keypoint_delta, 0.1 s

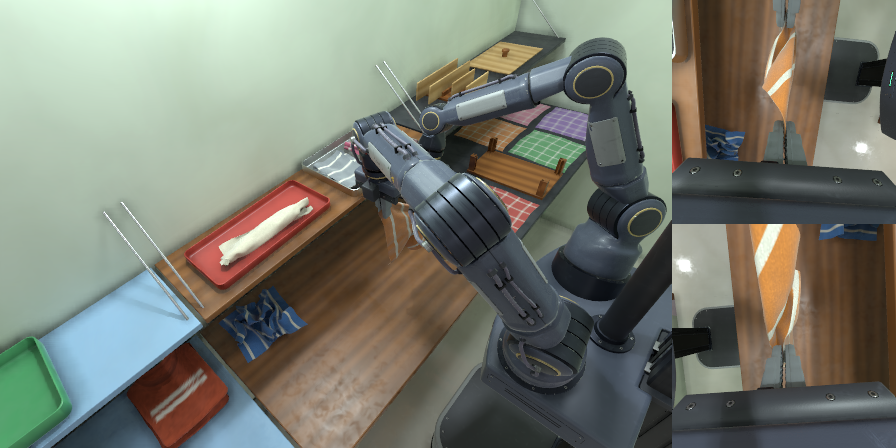R 150 666 770, -21 95 -22, -72 0 69, 3. L 56 592 657, 8 99 9, 72 0 -69, 2. Base. Camera 1013, -7 69 73, 100 10 0

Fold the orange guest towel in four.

R500500499496500503503500497 L502498500493501502500501495 B500500500
